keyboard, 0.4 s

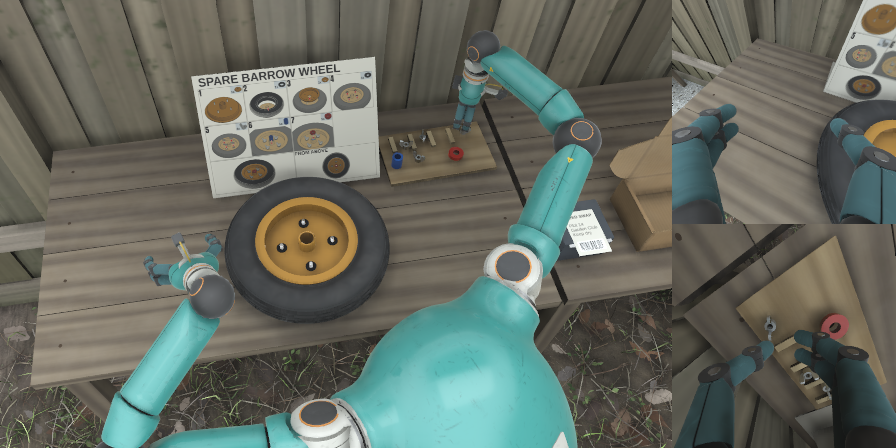R 338 1167 1081, -1 100 0, -30 -1 -95, 22, tips 0 -20 146, 12 19 147, -12 19 147. L -291 1046 613, -43 58 69, 85 1 52, 105, tips 0 62 145, 12 -60 147, -12 -60 147. Base. Camera 1246, 1 84 55, 100 -1 0

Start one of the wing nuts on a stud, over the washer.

R> d15 f14 w16 e1
